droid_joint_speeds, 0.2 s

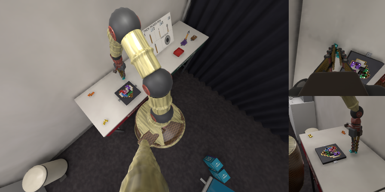R joints 8 21 32 94 0 32 56, 570 -75 54, 0 0 -100, -90 -44 0, 11. Torso joints 246. Camera 20 152 892, 26 -25 -93, -69 -73 0

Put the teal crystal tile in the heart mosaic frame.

[0.00, -0.01, -0.01, 0.00, 0.00, 0.03, 0.00, 1.00, 0.000]
